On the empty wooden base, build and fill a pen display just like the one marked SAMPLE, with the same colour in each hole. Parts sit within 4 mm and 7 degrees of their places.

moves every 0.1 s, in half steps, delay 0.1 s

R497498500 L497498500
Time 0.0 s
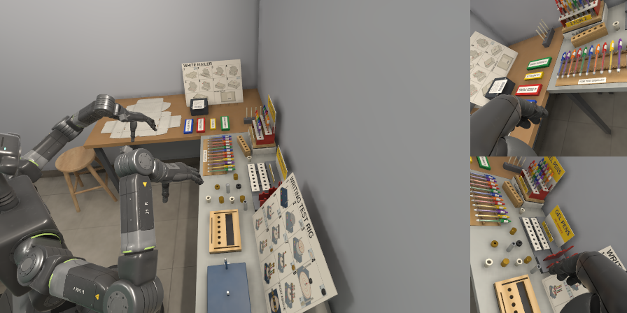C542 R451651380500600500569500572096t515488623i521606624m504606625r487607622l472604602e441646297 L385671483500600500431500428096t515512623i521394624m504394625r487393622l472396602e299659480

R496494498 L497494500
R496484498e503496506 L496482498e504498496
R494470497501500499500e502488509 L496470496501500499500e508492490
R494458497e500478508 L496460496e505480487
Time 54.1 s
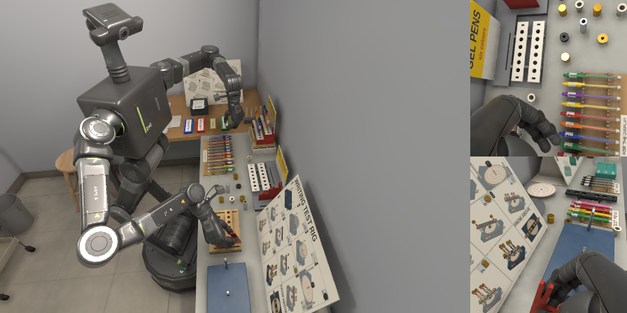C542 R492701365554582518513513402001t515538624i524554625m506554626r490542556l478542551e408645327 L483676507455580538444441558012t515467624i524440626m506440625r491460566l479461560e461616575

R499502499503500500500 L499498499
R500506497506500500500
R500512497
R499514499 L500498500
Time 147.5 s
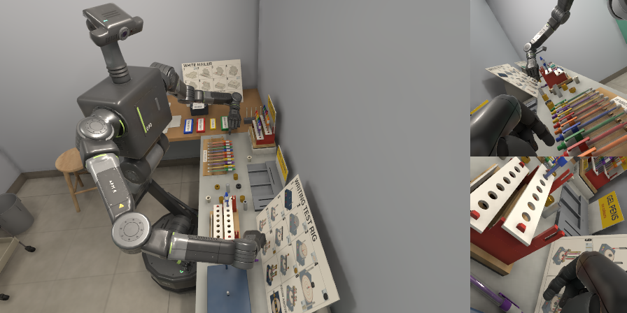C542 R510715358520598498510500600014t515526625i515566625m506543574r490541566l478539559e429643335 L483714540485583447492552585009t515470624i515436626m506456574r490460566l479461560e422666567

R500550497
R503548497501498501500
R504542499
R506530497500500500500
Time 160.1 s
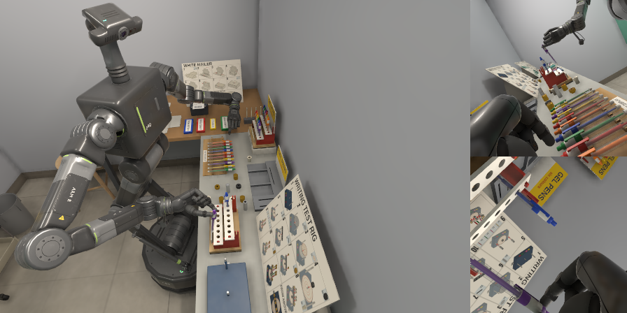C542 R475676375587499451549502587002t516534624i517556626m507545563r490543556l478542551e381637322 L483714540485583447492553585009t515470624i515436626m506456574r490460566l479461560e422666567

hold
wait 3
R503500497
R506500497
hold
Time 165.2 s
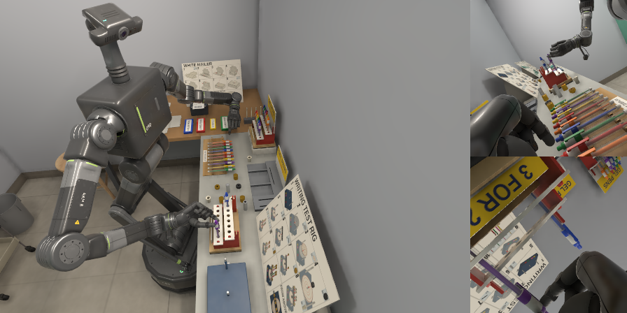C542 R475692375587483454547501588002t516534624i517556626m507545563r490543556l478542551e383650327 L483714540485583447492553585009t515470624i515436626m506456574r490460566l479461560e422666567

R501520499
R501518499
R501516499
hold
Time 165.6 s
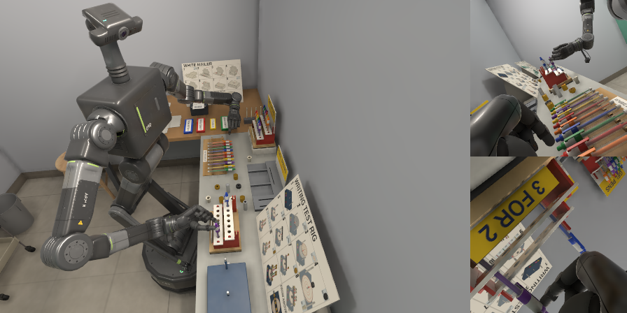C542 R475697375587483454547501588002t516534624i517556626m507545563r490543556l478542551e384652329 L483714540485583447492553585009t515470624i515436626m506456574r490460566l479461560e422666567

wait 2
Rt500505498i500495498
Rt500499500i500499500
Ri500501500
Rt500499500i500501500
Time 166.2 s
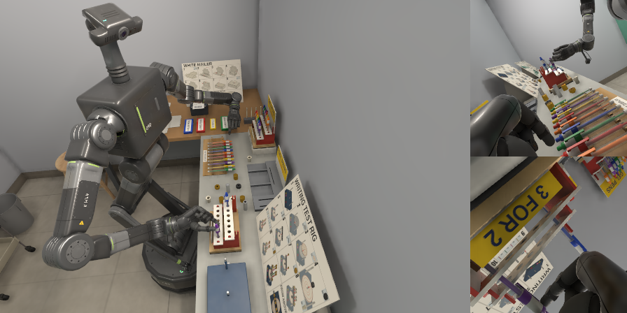C542 R475698375587483454547501588004t516533624i516558626m507545563r490543556l478542551e384653329 L483714540485583447492553585009t515470624i515436626m506456574r490460566l479461560e422666567

Rt500498500i500502500
Rt500497500i500503500
Rt500496500i499506499m500499504r500498504l501498502
Rt500498500l500499503
Rt499500500m500499507r500498507l501498505
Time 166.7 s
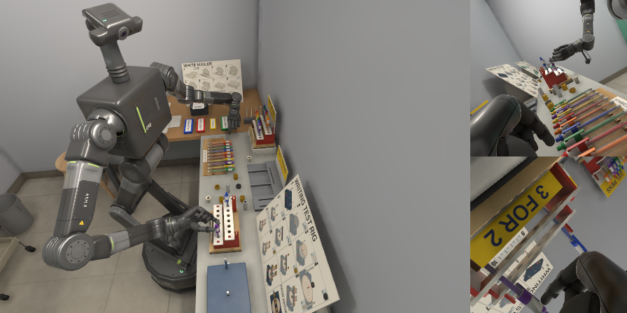C542 R475698375587483454547501588008t515530624i516561626m507545564r490543557l478542551e384653329 L483714540485583447492553585009t515470624i515436626m506456574r490460566l479461560e422666567

Rt500501500i500501500m500500505l500499504
Rm499501504r500500504
Rm499500502r500500502l500500502
Rm500500502r500500502
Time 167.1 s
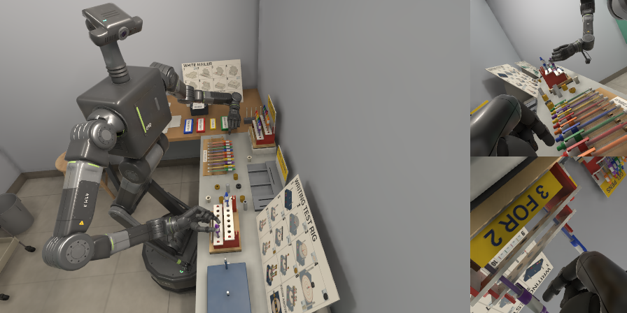C542 R475698375587483454547501588010t515530624i516565625m507544571r490541563l478540557e384653329 L483714540485583447492553585009t515470624i515436626m506456574r490460566l479461560e422666567

Rm500500502l500500502
Rm500500502r500500501
R501498499l501500501
R501482499m500500501
R503462494l501499501
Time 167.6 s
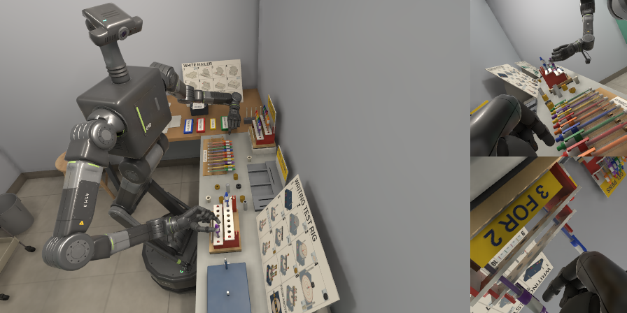C542 R475697375587483454547501588010t515530624i516564625m506544573r490541566l478540559e384653329 L483714540485583447492553585009t515470624i515436626m506456574r490460566l479461560e422666567

R514452474506492497500
R527454446514484495500
R541460420520478492500
R548466405524474491500
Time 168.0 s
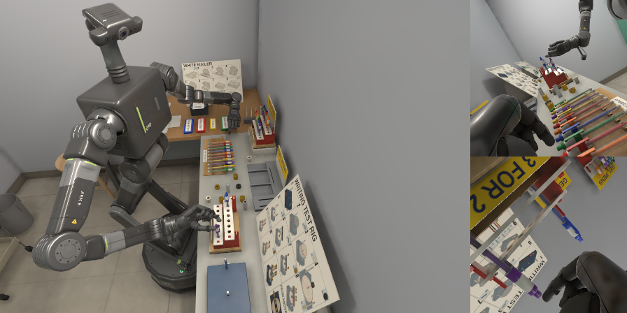C542 R478689370589484457543496590009t515530624i516564625m506544574r490541566l479539560e383645325 L483714540485583447492553585009t515470624i515436626m506456574r490460566l479461560e422666567

R543468396526472490500
R530468394527472491500
R516468390524470494500
R504466391523470495500
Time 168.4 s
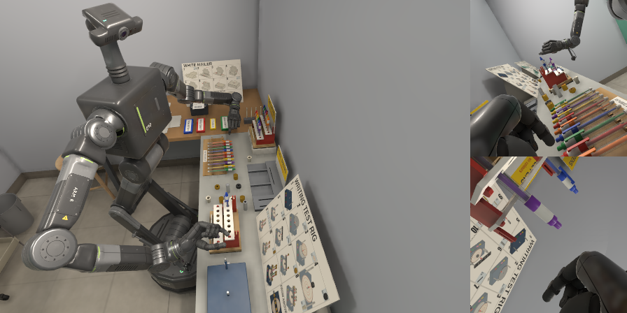C542 R486682350595484473524478595009t515530624i516564625m506544574r490541566l479539560e384636321 L483714540485583447492553585009t515470624i515436626m506456574r490460566l479461560e422666567

R494466395521470497500
R490470403521474497500
R492478423517480498500
R495484447511486498500
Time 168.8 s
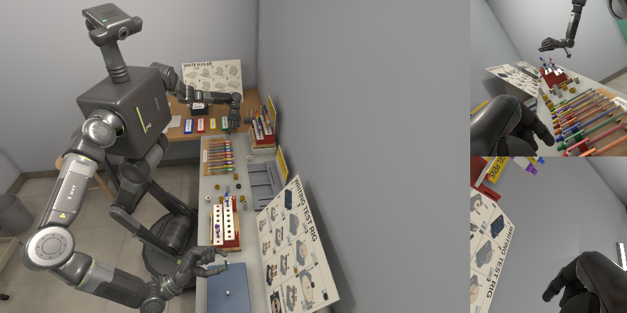C542 R486675329598484491502463593009t515530624i516564625m506544574r490541566l479539560e387634320 L483714540485584447492552585009t515470624i515436626m506456574r490460566l479461560e422666567

R498490474506492500500
R500496492503498500500
hold
hold
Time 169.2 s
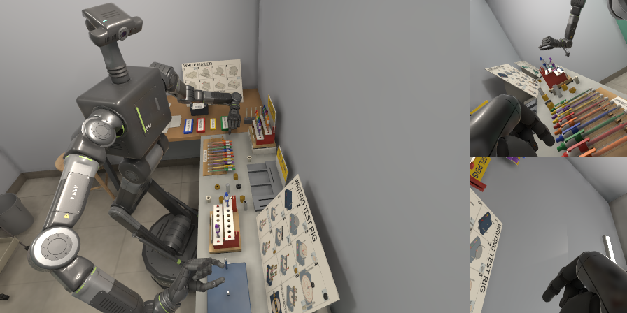C542 R485673322599484498496458591009t515530624i516564625m506544574r490541566l479539560e389635321 L483714540485584447492552585009t515470624i515436626m506456574r490460566l479461560e422666567

hold
hold
R501500501
hold
hold
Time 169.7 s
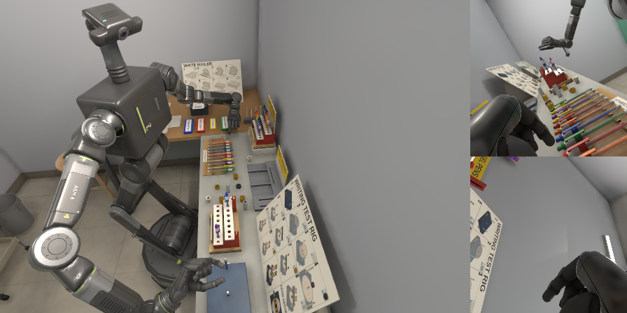C542 R485673322599484497496458591009t515530624i516564625m506544574r490541566l479539560e389635321 L483714540485584447492552585009t515470624i515436626m506456574r490460566l479461560e422666567

hold
L500516494
L498534489
L496544484
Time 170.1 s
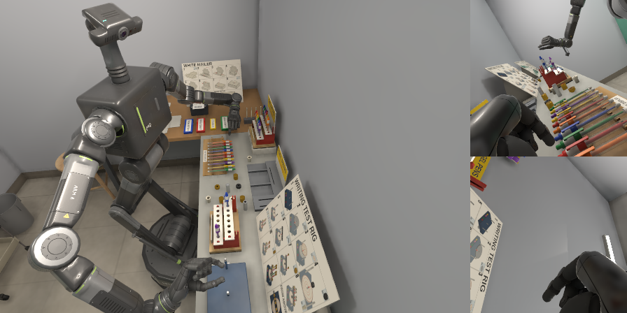C542 R485673322599484497496458591009t515530624i516564625m506544574r490541566l479539560e389635321 L483716540485584447492552585009t515470624i515436626m506456574r490460566l479461560e423666567

L495542483
L496536484
L496528487
L498516491
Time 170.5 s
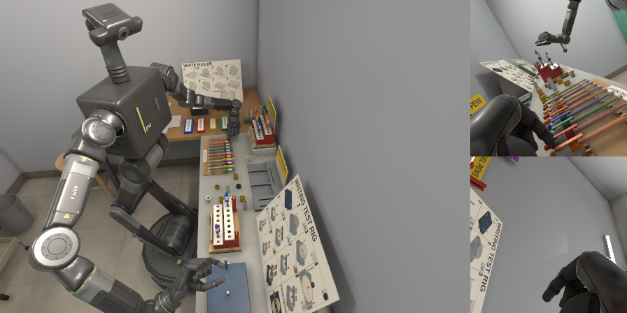C542 R485673322599484497496458591009t515530624i516564625m506544574r490541566l479539560e389635321 L482725536485583447492553585009t515470624i515436626m506456574r490460566l479461560e424670564

hold
hold
hold
hold
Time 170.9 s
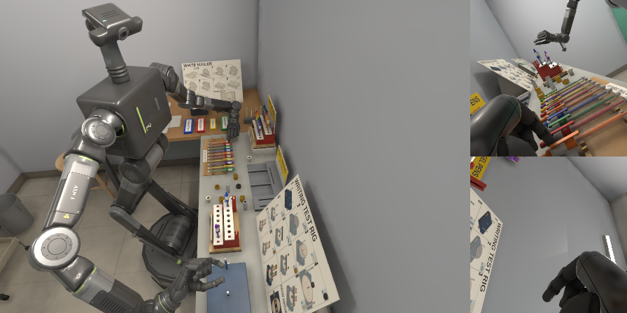C542 R485673322599484497496458591009t515530624i516564625m506544574r490541566l479539560e389635321 L482726535485583447492552585009t515470624i515436626m506456574r490460566l479461560e424671563

hold
L503500500
hold
hold
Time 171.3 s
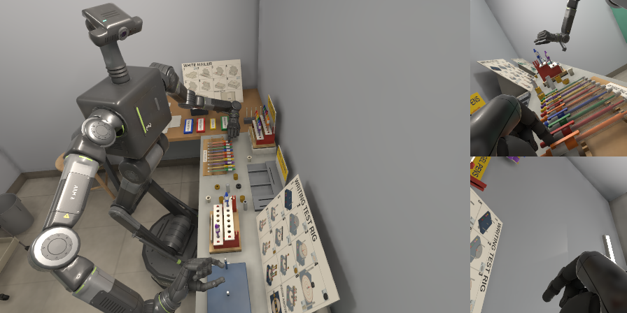C542 R485673322599484497496458591009t515530624i516564625m506544574r490541566l479539560e389635321 L482726535485584447492552585009t515470624i515436626m506456574r490460566l479461560e424671563

hold
L501498501
Lt500497500i500504500
Lt500495500i501506500
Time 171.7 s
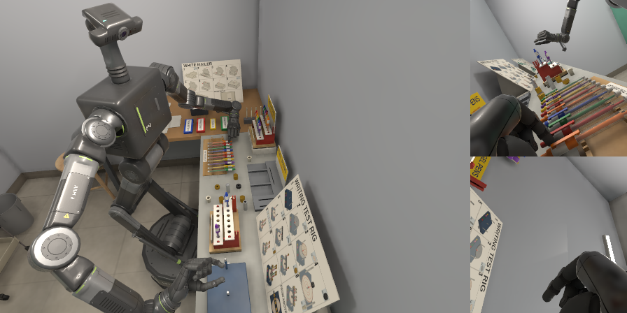C542 R485673322599484497496458591009t515530624i516564625m506544574r490541566l479539560e389635321 L482726536485584447492552585009t515470624i515436626m506456574r490460566l479461560e424671563

L500498500i501506500
Lt500496500i501506500
Lt500499500i500503499l500500499
Lm500500499r500500499
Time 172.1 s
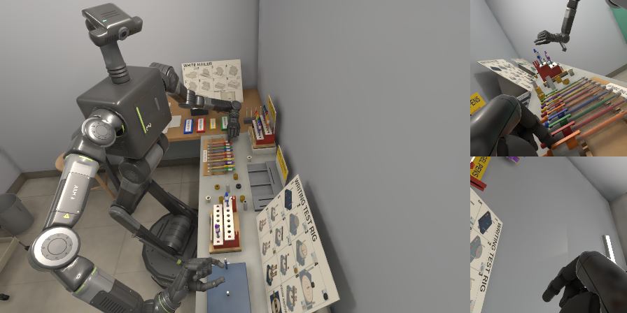C542 R485673322599484497496458591009t515530624i516564625m506544574r490541566l479539560e389635321 L482726535485584447492552585003t515467625i516441627m506456574r490460566l479461560e424670563

hold
Li500501499r500500499
L501498501m500500499l500500499
L500492500503502500500
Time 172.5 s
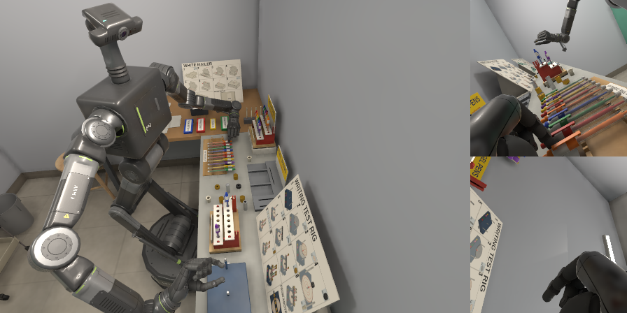C542 R485673322599484497496458591009t515530624i516564625m506544574r490541566l479539560e389635321 L482726535485584447492552585003t515467625i516442625m506456573r490460565l478461559e424670563

L500486497508506500500r500500499
L500484497511508501500
L499482499511508498500i500501500
L497482497511508498500
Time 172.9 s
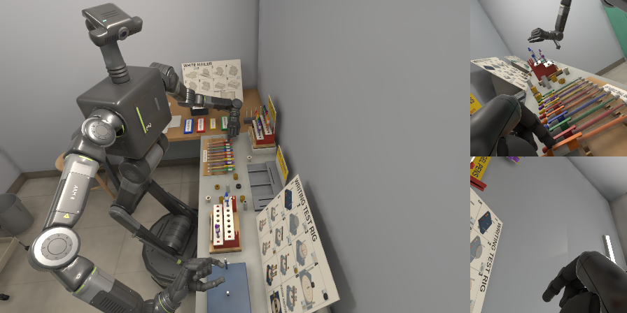C542 R485673322599484497496458591009t515530624i516564625m506544574r490541566l479539560e389635321 L482723535483587453496547588003t515467625i516442625m506456573r491460564l478461558e423669564

L497480497513508499500
L497478497513508499500
L496476498516508499500
L492474497517506501500
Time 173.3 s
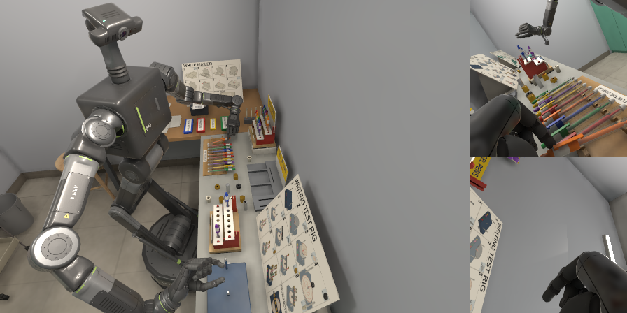C542 R485673322599484497496458591009t515530624i516564625m506544574r490541566l479539560e389635321 L481719535482591462502539592003t515467625i516441626m506456573r491460564l478461558e421666567

L489474497517504501500
L490478495516504499500
L493482495513504499500
L496488498
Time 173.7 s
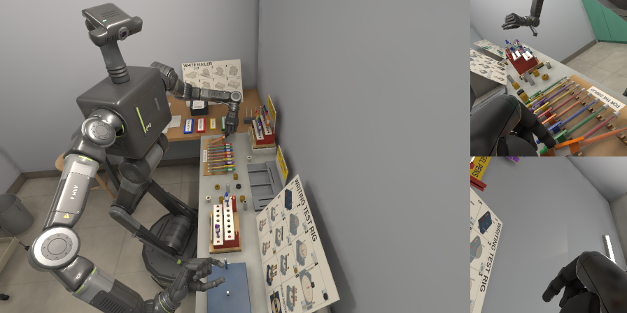C542 R485673322599484497496458591009t515530624i516564625m506544574r490541566l479539560e389635321 L478715535481595474505527596003t515467625i516441626m506456573r491460564l478461558e419663571

hold
hold
hold
L501480499t501494498i501505499m500500499
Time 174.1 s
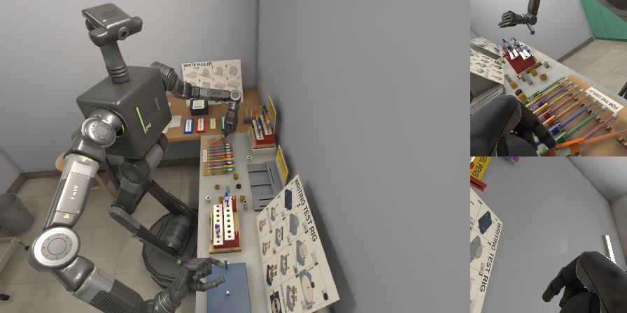C542 R485673322599484497496458591009t515530624i516564625m506544574r490541566l479539560e389635321 L478714535481595476506526597003t515467625i516441626m506456573r491460564l478461558e418661571

L501458499t501490497i501509497m500500497r499500498l501499498e498480515
L500438497t502489496i502511496m500500497r500500497
L497424494500504500500t501489496i502512496m500500497r500500497l501499497
L492410485497508503500m500500497r500500497
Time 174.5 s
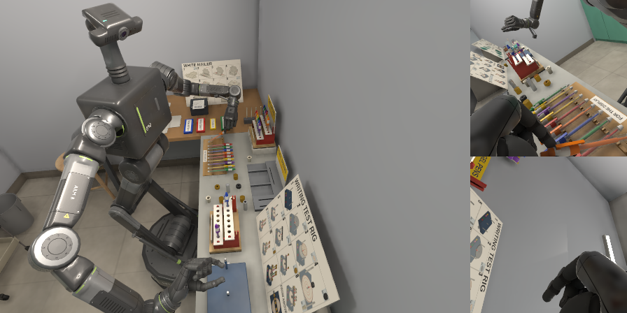C542 R485673322599484497496458591009t515530624i516564625m506544574r490541566l479539560e389635321 L478704534481595476506525597001t515466624i516443625m506456570r490460562l479460556e417658574

L490400477496512504500t501489497m500500497r500500497l500500498
L489394470494514503500m500500497l500500498
L489396461496516501500m500500497r500499497l500499498
L493408444496516498500
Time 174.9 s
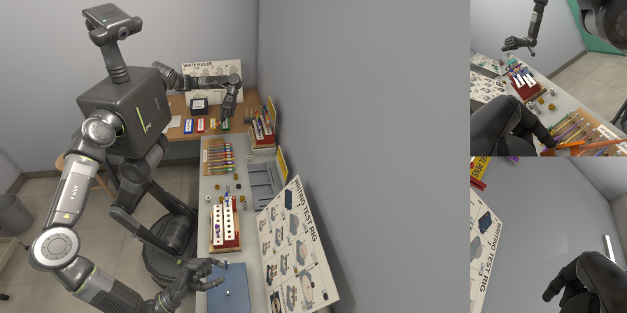C542 R485673322599484497496458591009t515530624i516564625m506544574r490541566l479539560e389635321 L475683529478594475514528595001t515466624i516443625m506456566r490460559l479460553e419653577

L498422426495512494500m500500497l500499498e536480507
L504446410493508490500m500499498r499499499
L508470398494506487500
L512488392494504481500
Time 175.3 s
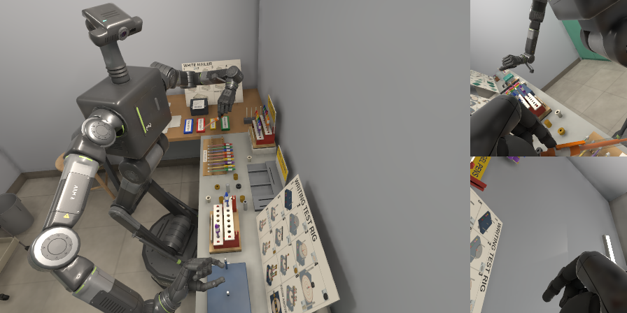C542 R485673322599484497496458591009t515530624i516564625m506544574r490541566l479539560e389635321 L475669513481595475524529593002t515466624i516443625m507455563r490458557l478459551e426649579

L515498389494500481500r500499499
L517502388494500481500
L518502389494500478500
L518502389494500478500
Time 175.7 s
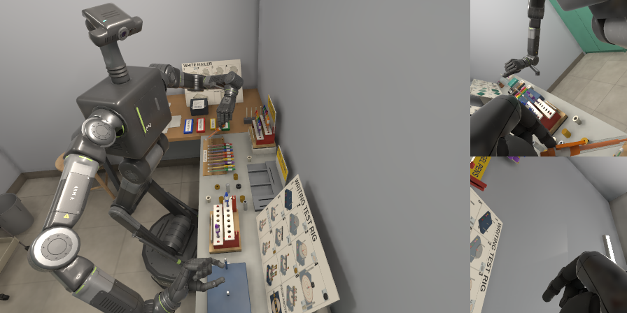C542 R485673322599484497496458591009t515530624i516564625m506544574r490541566l479539560e389635321 L479669490493596473529528591002t515466624i516443625m507455563r490457556l478459551e438652574

L517502388492500480500
L515502386492500480500
L515502389494500478500
L515502389495500480500e551544410
